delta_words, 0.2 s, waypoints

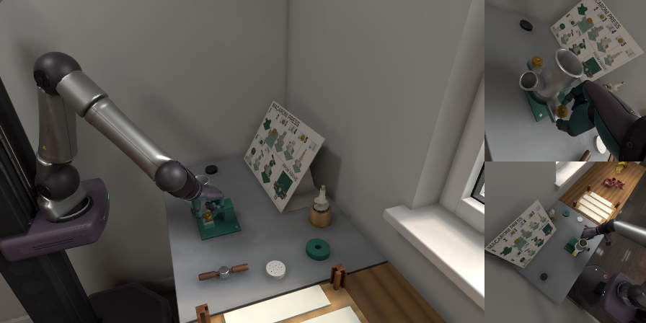R -136 598 718, 0 100 -1, 62 0 79, 19, tips 13 23 125, 17 69 125, 6 44 72, -10 41 64, -22 40 58. Base. Camera 700, -3 50 87, 100 5 0

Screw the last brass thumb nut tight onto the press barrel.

R right 0 close 7t485507500i515494500m500500499l500500500 B500500500
